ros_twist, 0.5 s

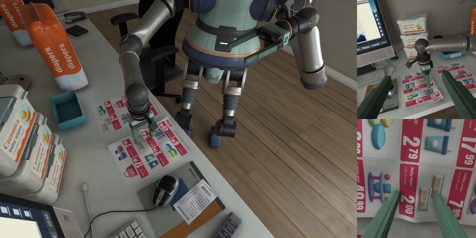R 547 -251 13, 0 0 -100, 69 -72 0, 52. L 393 28 332, 52 -80 -29, -85 -53 -7, 80. Camera 944 -69 645, -63 -8 -77, -18 98 4

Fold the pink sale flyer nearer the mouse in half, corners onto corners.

right_twist: {linear: {x: -0.001, y: 0.000, z: 0.015}, angular: {x: 0.00, y: 0.00, z: 0.00}}
right_gripper: {position: 0.061}
left_twist: {linear: {x: 0.016, y: -0.052, z: -0.068}, angular: {x: 0.07, y: 0.07, z: 0.07}}
left_gripper: {position: 0.060}
